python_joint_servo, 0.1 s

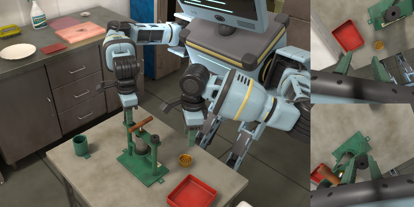R joints 131 19 -92 81 -79 94 -93, 555 -75 196, 0 -1 -100, -41 -91 0, 28. L joints 130 36 -83 99 -79 102 -153, 501 164 234, 0 0 -100, -62 -78 0, 47. Torso joints 383. Base. Camera 1035 571 857, -55 -58 -60, -73 69 0
right.servo_j([2.283, 0.327, -1.611, 1.412, -1.382, 1.635, -1.630])
right.gripper.move(0.028)
left.servo_j([2.266, 0.626, -1.444, 1.735, -1.373, 1.784, -2.671])
left.gripper.move(0.047)
torso.move(0.383)
base.move(0.000, 0.000, 0.000)

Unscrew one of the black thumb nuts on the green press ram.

right.servo_j([2.291, 0.323, -1.608, 1.409, -1.377, 1.645, -2.122])
right.gripper.move(0.000)
left.servo_j([2.269, 0.627, -1.442, 1.737, -1.371, 1.786, -2.670])
torso.move(0.382)
